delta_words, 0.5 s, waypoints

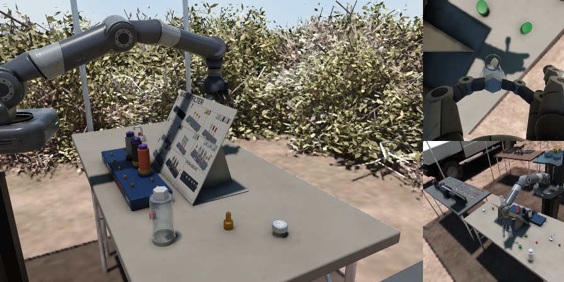R 10 345 1397, 0 100 0, 54 0 84, 25, tips 0 -26 157, 30 108 170, 0 22 159, -30 108 169. Base. Camera 518, -1 31 95, 100 2 0

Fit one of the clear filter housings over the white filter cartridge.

R left 26 up 113 near 12 ccw 9 close 15t500517492i500491505m500472484r500487506 B500500500
